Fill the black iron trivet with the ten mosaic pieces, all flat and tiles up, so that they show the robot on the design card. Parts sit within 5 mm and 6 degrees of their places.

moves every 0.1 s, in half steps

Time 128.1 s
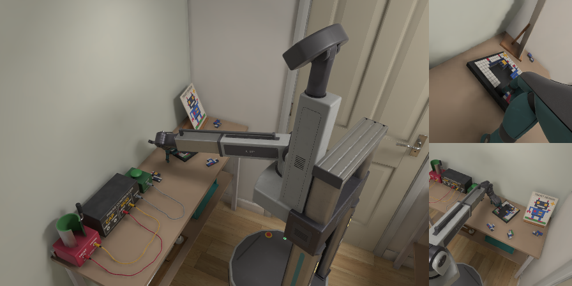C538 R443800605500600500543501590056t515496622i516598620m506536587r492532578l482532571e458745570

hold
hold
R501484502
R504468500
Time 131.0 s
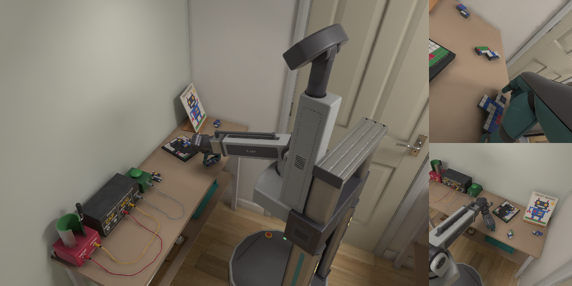C538 R502801594500600500580500560056t515496622i516598620m506536587r492532578l482532571e503744564

hold
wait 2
Rt500503500i500497501
Rt500507500i499494502
Rt500510500i499491502
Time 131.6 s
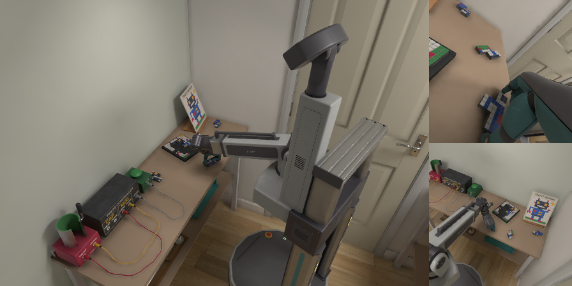C538 R502802594500600500580500560054t515498622i516597621m506536587r492532578l482532571e503745564

Rt500509500
Ri500494501m500499499r500499499l501500499
Rt500513500i501487501m500498496r500499496l501500497
Rt501521499i502478501l502499496
Rm500498496r500499496l502499496
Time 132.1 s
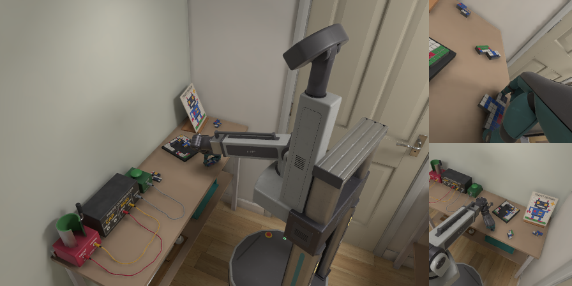C538 R502802594500600500580500560044t515503622i515590622m506535584r492531576l482532568e503745564

R501494502t501526497i501473500m500498496r500499496l502499496
R501482502i501476500m501498496r500499496l501499496
R494468507500494500500t501523498i500478501m501499496r500499496l501499496
R485458511500484500500t501525498i501476501m501499496r500499496l501499496
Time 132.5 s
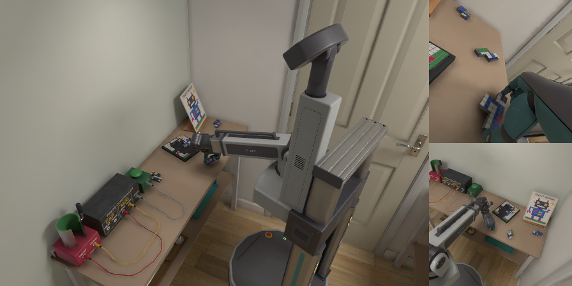C538 R502798594500600500579500561042t515504622i515591622m507533579r492530572l484530563e504742564

R470460517500472500500t502526497i502473500m500499496r500499496
R457470525500458500500t502527497i502474500m500499496r500499496l500500498
R445484530501446502500m500499496r500499496l500501498
R438494533501440502500t501528497m500500496r500499496
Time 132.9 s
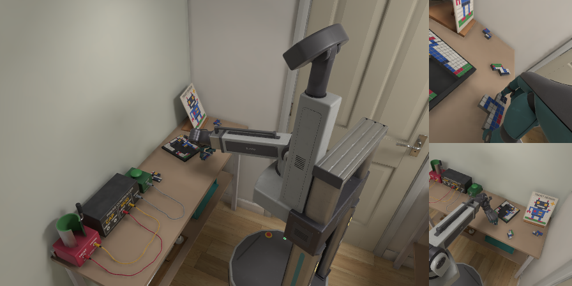C538 R495791598500600500563500578042t515504622i515590622m507532575r492529568l484530560e502736564

R436500534500438500500r500500496l500501499
R435502537500436500500
R435502537501436502500m500501498l500501499
R436500534501436502500
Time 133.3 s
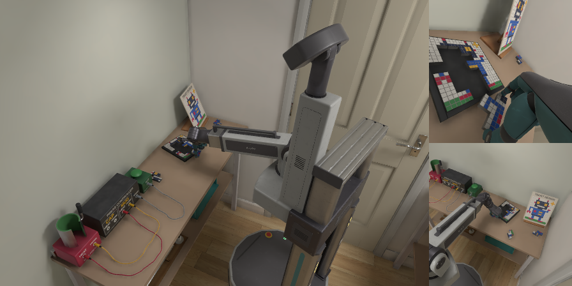C538 R479791606501600499516500599042t515504622i515590622m507532571r492528565l483531557e500737567

R436500534499434503500r499501498
R435500537499434503500
R435500537502436504500
R437500536502436504500
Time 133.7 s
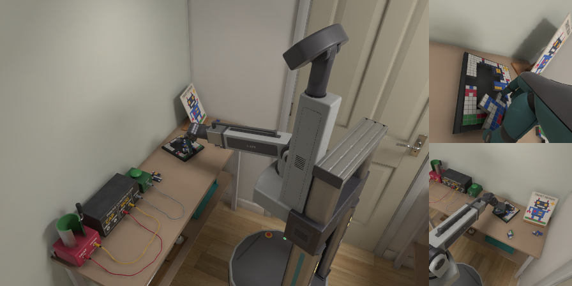C538 R466791613501600500469501595043t515504622i515590622m507533570r492529564l483531556e498737576

R438502533499438503500
R441504534499440503500
R447510529499448503500
R462514523501462502500
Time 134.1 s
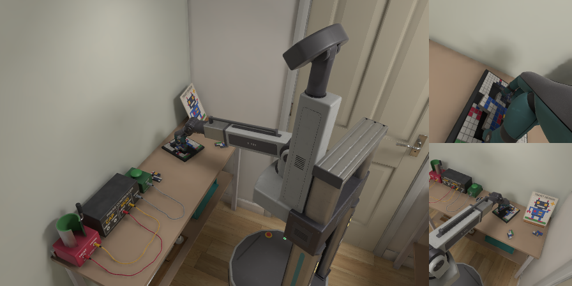C538 R453792620501600500432501573043t515504622i515590622m507533570r492529564l483531556e495738588

R478514514501478502500
R492508506499490503500
hold
R501500502
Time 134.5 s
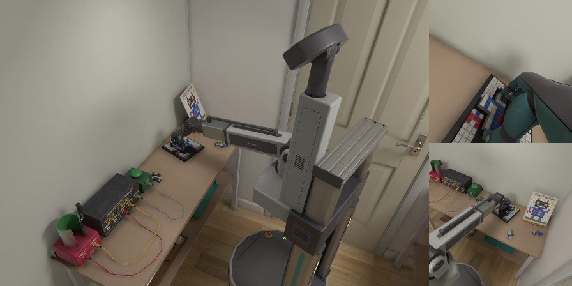C538 R450794621500600500424500565043t515504622i515590622m507533570r492529564l483531556e494739592

hold
R499504503
R500508500502500499500
R500512500
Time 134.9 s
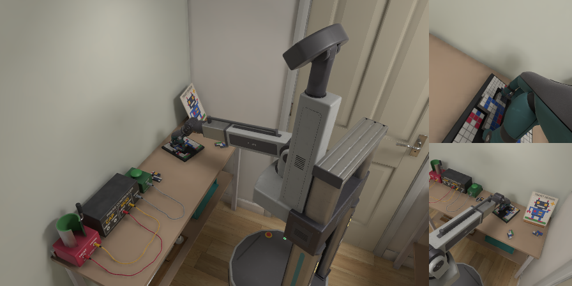C538 R450795621500600501424500566043t515504622i515590622m507533570r492529564l483531556e493740591

R500514500
R500514500
R501514502
R501512502
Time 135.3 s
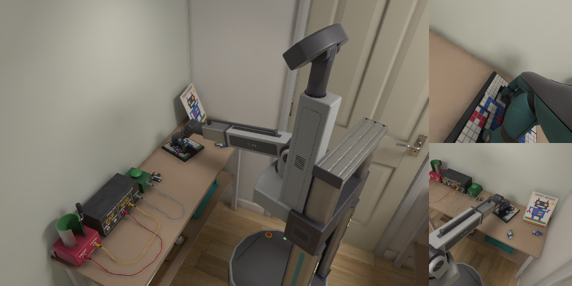C538 R450798621500600501425500566043t515504622i515590622m507533570r492529564l483531556e493743591

R498510501
R497506499
hold
hold
Rt502521499i501481501r500500499
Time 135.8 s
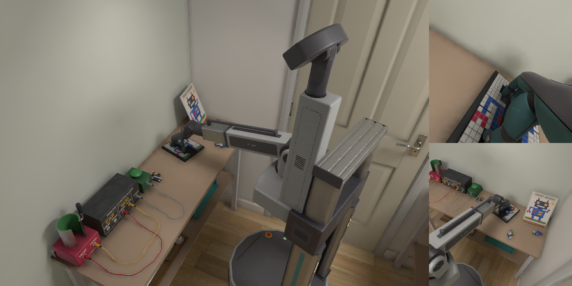C538 R450799621500600501425500566043t515504622i515590622m507533570r492529564l483531556e493744591

Rt500507500i500494501
Rt500499500i500501500r499500500
Rr499500500
Rt500499500i500501500r499500500
Rr500500499
Rt500497500i500503499m500500501r501500500l500500501
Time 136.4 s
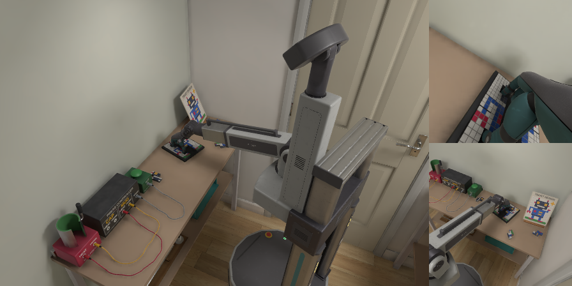C538 R450799621500600501424500566046t515501622i515592622m507533570r492529564l483531556e493744591

Rt500494500i500506499m500501506r500500503l500499504
Rt500494500m500502509r500499506l500500508
Rt500497500m499502509r499501509l500500506
R501498502m499502508l500501508
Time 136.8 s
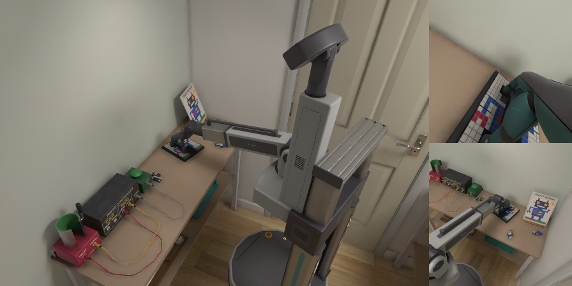C538 R450799621500600501425500566055t515496622i515598620m507535579r492529572l482531563e493744591

R501484502m499502507r500501504l500501505
R502470504500502500500m500501506r500501503l500502504
R514468513501508502500m500501504r500501503l500501502
R529474527500518500500l500501502
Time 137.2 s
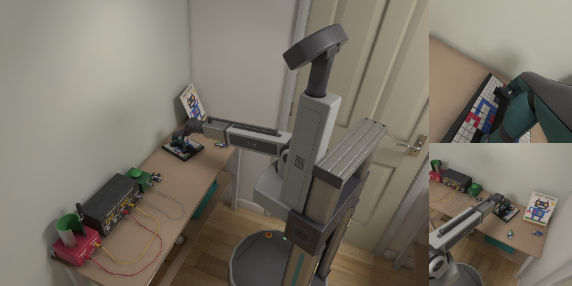C538 R452794622500600501427499569056t515496622i515598620m506536586r491530577l482532568e494740591

R549480542500528500500r500501502
R564484557500536500500l500500503
R577488567500544500500
R581492572499546498500
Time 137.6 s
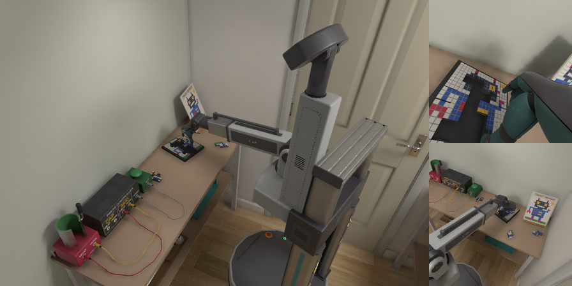C538 R466790634499600501449499586056t515496622i515598620m506536586r491531578l482532570e501737595

R580494574499548498500
R580496579500548500500
R575498583502548499500
R570500587501548497500
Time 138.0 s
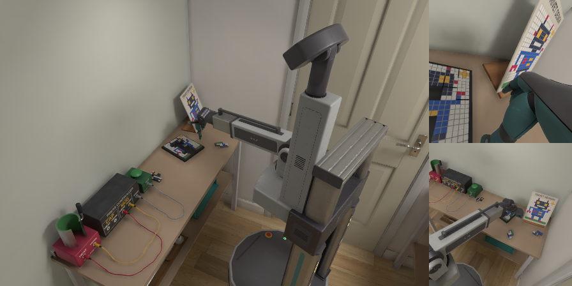C538 R482790651500600500482500598056t515496622i515598620m506536586r491531578l482532570e508736605

R564502592499546498500
R561504596499544498500
R557506597502544499500
R554506599502544499500
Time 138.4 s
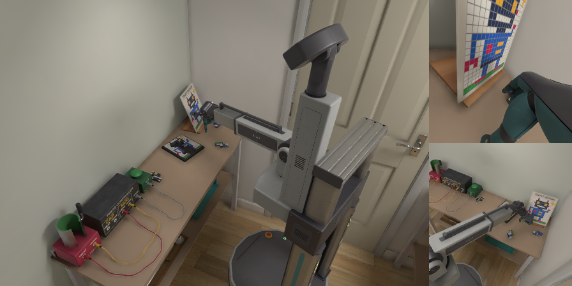C538 R495790670500600500514500599056t515496622i515598620m506536586r491531578l482532570e510736621

R552506600500542500500
R551506598500542500500
R551510593502542499500
R548514586501538497500
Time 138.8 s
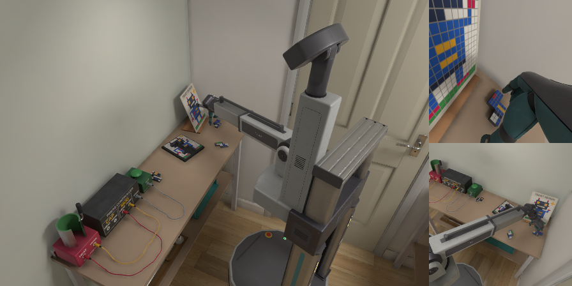C538 R505792688499600500540501592056t515496622i515598620m506536586r491531578l482532570e511738641

R538524568499530498500
R527530547500520500500
R514520522502510499500
R505508507
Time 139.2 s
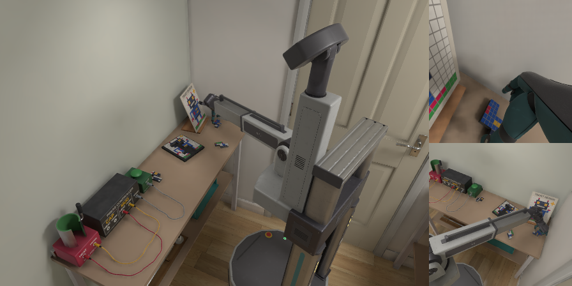C538 R511796699500600500555500584056t515496622i515598620m506536586r491531578l482532570e512742652

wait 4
R498500501
hold
hold
hold
R500502500t500503500i500497501
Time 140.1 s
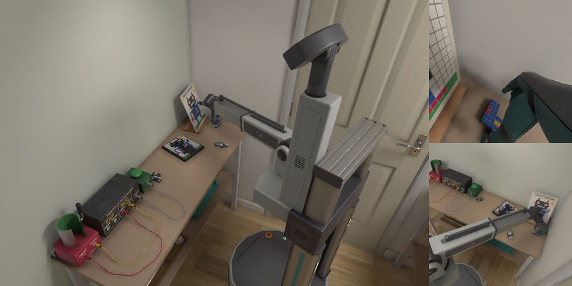C538 R511797698500600500554500584056t515496622i515598620m506536586r491531578l482532570e512742652

R500506500t500507500i500493502
R500510500t500510500i500491502
R498510501t500511500i500490502
R498514501t500505500i500495501r500500499l501500500
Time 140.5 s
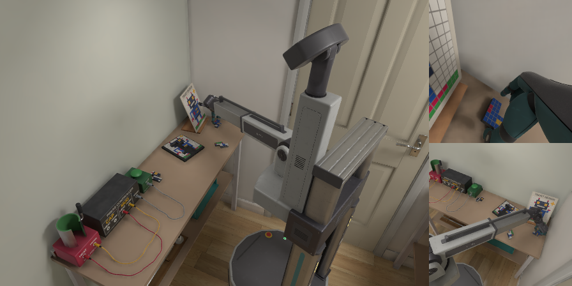C538 R511799698500600500554500584041t515506622i515588622m506536586r491531578l482532570e512744652

R500520500t500498500i500499500
R500518500t500499500i500498500
R500510500t500502500l500500501
Ri500498500
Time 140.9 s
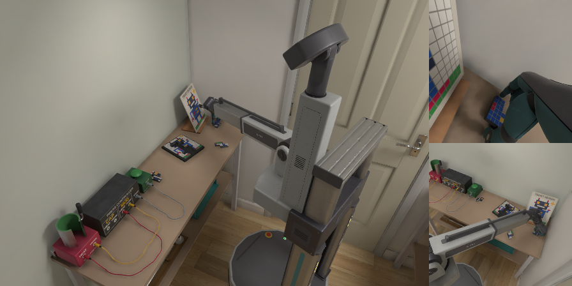C538 R511802698500600500554500584039t515507622i515585623m506536586r491531578l482532570e512747652

R501502502t500503500
Rt500502500
hold
Rt500499500i500494501
Rt500502500i500491501
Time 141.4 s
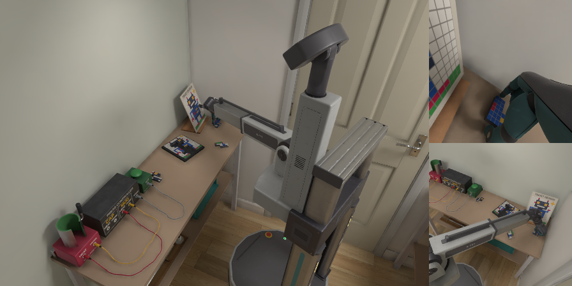C538 R511802698500600500554500584036t515509622i515585623m506536586r491531578l482532570e512747652

Rt500506500
Rt500509500
Rt500510500i500495500
Rt500499500i500504500
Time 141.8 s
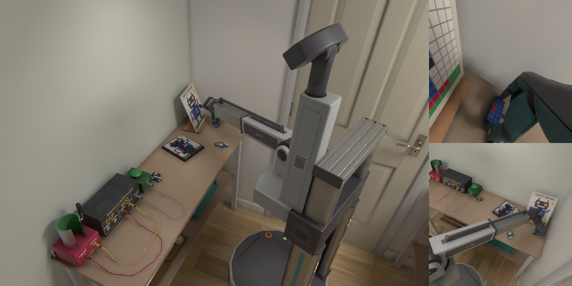C538 R511802698500600500554500584028t515514622i515577623m506536586r491531578l482532570e512747652

Rt501506499i501495500m500499498r500499497l501500498
Rt501514497i501486499m500498496r500499496l502499496
R498498501t501518496i501482498r500499496
R498486501t501520496i501481498m500498496r500499496l502499496
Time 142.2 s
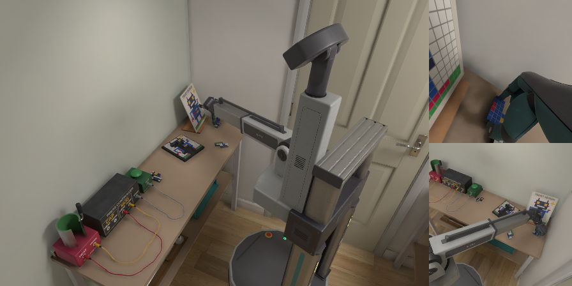C538 R511802698500600500554500584025t515516622i515577623m506535583r492530575l483531567e512747652

R499472498i502481497m500498496r500499496l502499496
R495460485500494500500t502526494i503475496m500499496r500499496
R488456466500484500500m500499496r500499496l501499496
R476464445498474501500m501499496r500499496
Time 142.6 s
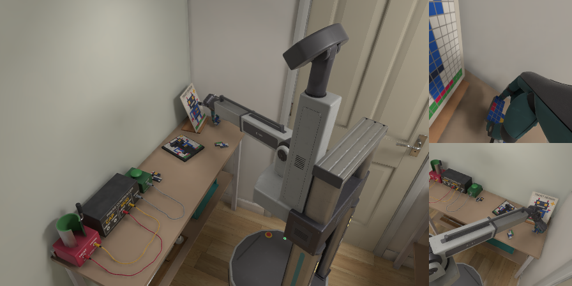C538 R510794695500600500550500587024t515516622i516576623m506533579r492529572l484530563e512740648

R468476427498466501500m501499496r500499496l500500497
R465486415500462500500m500499496r500499496
R464492407500458500500m500499496r500499496l500501498
R463494405500456500500
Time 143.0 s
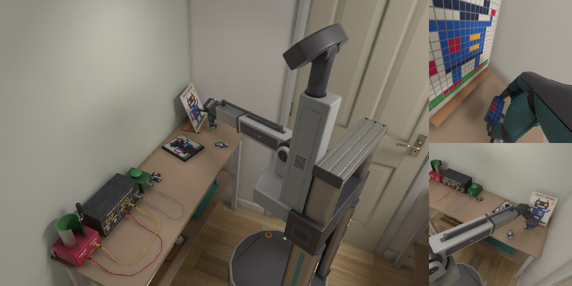C538 R502790675500600500520500598023t515516622i516576623m507532573r492528567l483530559e514737629

R463494405498456501500t502525494i502476496m500500497r500500497l500501499
R462494407498458501500
R457494410498456501500
R447496414498454501500i502477496m500501498r500501498l501500499
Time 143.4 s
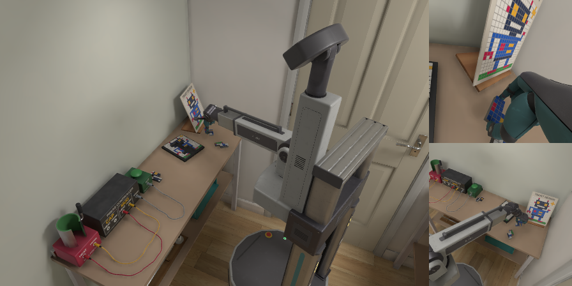C538 R493789655500600500488500599023t515516622i515576623m507532571r492528566l483531558e516735611

R439500420498454501500
R429504426498454501500
R423506433498454501500
R421508438498454501500t502526494i503476496r499500498
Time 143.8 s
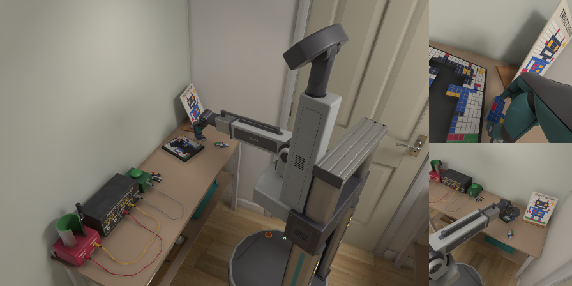C538 R477790639501600500455500589023t515516622i515576623m507533570r492529565l483531556e511735600

R417508440499454503500
R419510444499456503500
R427512447498458501500
R443516459498468501500
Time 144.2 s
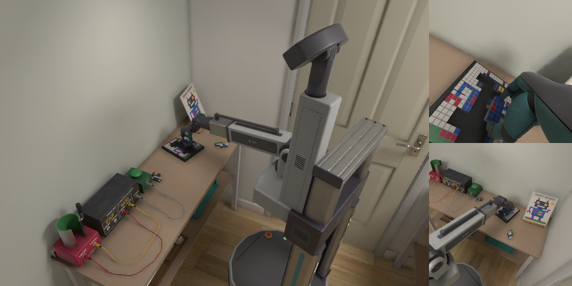C538 R461792627501600500430500571023t515516622i515576623m507533570r492528564l483531556e503737594

R460520474498478501500
R479514487498488501500
hold
hold
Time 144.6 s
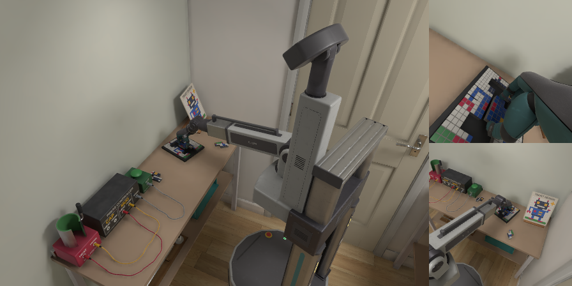C538 R458794624501600500425500566023t515516622i515576623m507533570r492528564l483531556e500739593

hold
hold
hold
R500500504
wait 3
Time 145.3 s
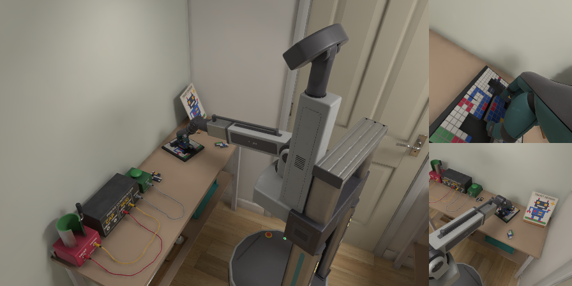C538 R457794624500600500425500566023t515516622i515576623m507533570r492528564l483531556e500739594

R501506502501500497500
R499512503503502497500
R498516501503502497500
R500516500
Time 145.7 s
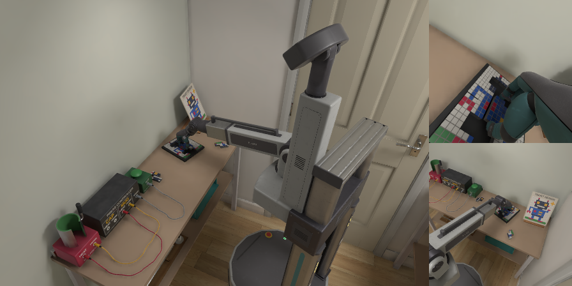C538 R457796624502600501426501567023t515516622i515576623m507533570r492528564l483531556e499741593

R501514502
R501512502
R500510504
R501508506
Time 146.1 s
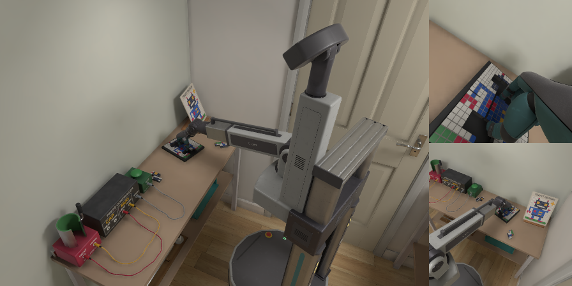C538 R457799625503600501426501567023t515516622i515576623m507533570r492528564l483531556e498743593

hold
R502502504
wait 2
Rt501520496i502481498l500500501
Rt500507499i500494500r500500499l500500501
Rt500499500i499500500r501500500l501500500
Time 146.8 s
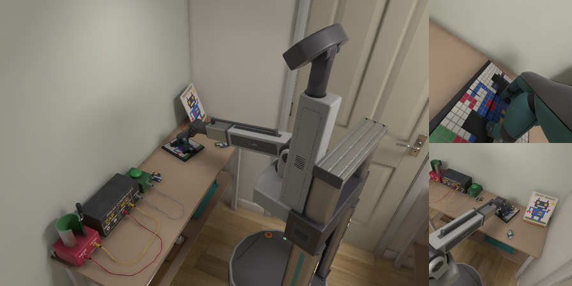C538 R458800625503600501425501567024t515516622i516577623m507533570r492528564l483531556e499744594

Ri499500500r501500500l501500500
Rt500499500i500501500r499500500
Rr499500500
Rt500498500i501503500
Rt499494499i500508499m500500505r500500503l500500503
Rt499493499i499508499m500501510l500500508
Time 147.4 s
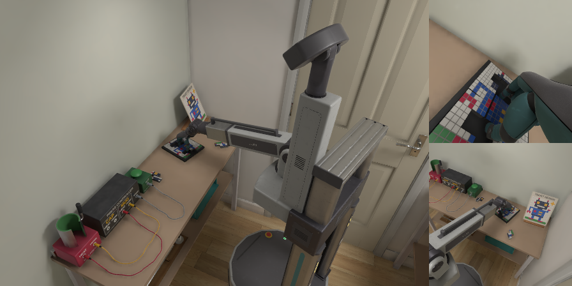C538 R458800625503600501425501567028t516513623i516580623m507533570r492528565l483531556e499744594

Rt499496499i499505499m500501511r499502509l500500507
R500498500t500499500m499502510l500501510
R500484500t500501500m499503508r500501504
R497470499t500501500r500501503
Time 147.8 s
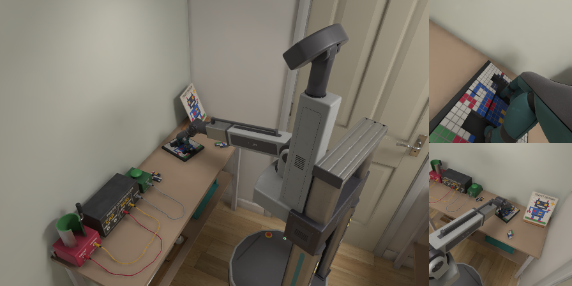C538 R458798625503600501426501567037t515508622i515586622m506534583r491530575l482531566e499743594

R493468488500498500500t500501500r500501503l500502504
R485474470500496500500i500499500l500501502
R475482448500494500500l500501502
R466488432498492501500m500500501l500501502
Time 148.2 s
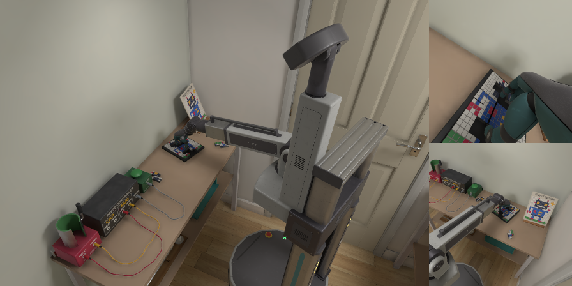C538 R455793620502600502424501565037t515509622i515586622m506536586r491531578l482532569e497738588

R459494420498490501500
R456498412498488501500
R455500411499488503500
R456502412499490503500
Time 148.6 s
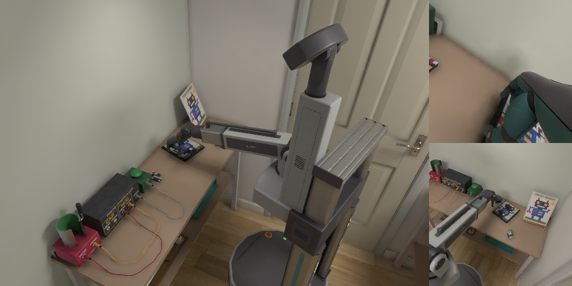C538 R445792600502600502419500558036t515509622i515585622m506536587r491531578l482532570e490737575

R457502410496490502500
R457500410496490502500
R456498412498488501500
R456500412498488501500
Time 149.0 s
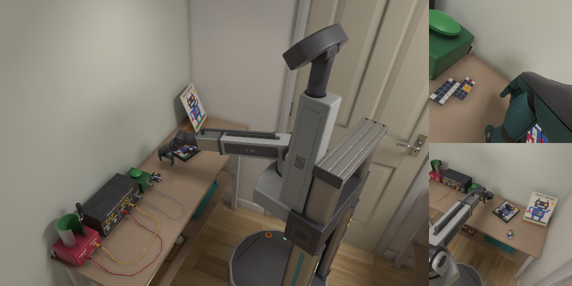C538 R435792581501600501415500552036t515509622i515585622m506536587r491531578l482532570e483737560

R456504414498490501500
R462510423498492501500
R469518439498492501500
R478522459496494502500
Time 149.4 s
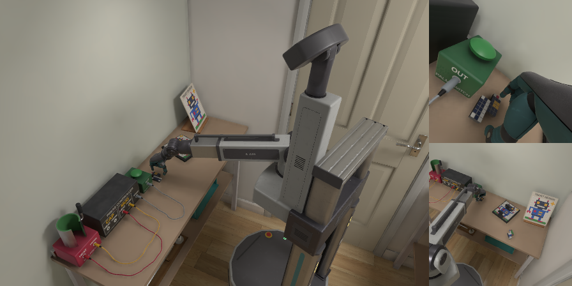C538 R427794564501600501411500546036t515509622i515585622m506536587r491531578l482532570e477739548

R489516481
hold
hold
hold
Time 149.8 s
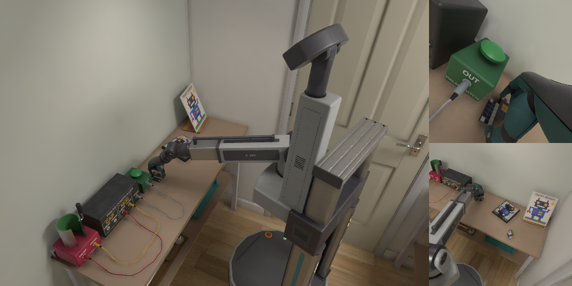C538 R425796561500600500411500545036t515509622i515585622m506536587r491531578l482532570e476741546

R499506503
R499514503
R499520503
R501520502
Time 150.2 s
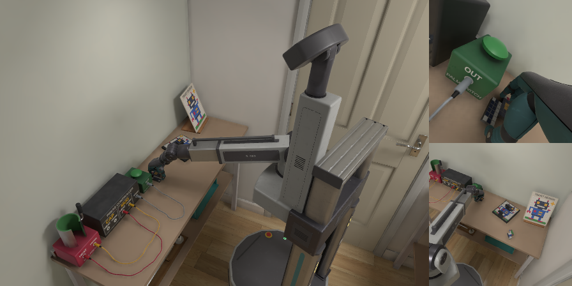C538 R425799561500600499411501545036t515509622i515585622m506536587r491531578l482532570e475743547

R501516502
R501512502
hold
hold
